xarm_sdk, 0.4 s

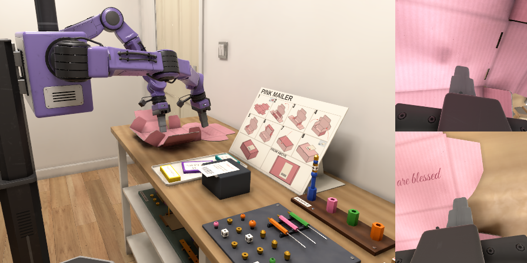R 658 -11 77, 26 -2 -97, -9 -100 0, 0. L 495 92 49, -3 -31 -95, -8 -95 31, 0. Base. Camera -116 -1159 474, 51 80 -30, 84 -54 0
right.set_servo_cartesian([657.9, -11.0, 77.1, -179.8, -14.9, -5.1])
right.set_gripper_position(0)
left.set_servo_cartesian([494.5, 91.6, 49.3, 162.0, 0.1, -5.1])
left.set_gripper_position(0)
base.move(0.0, 0.0, 0.0)

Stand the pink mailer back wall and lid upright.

right.set_servo_cartesian([654.0, -12.0, 52.5, -179.8, -14.9, -5.1])
left.set_servo_cartesian([495.8, 93.0, 16.2, 162.0, 0.1, -5.1])
base.move(0.1, 0.0, 0.0)
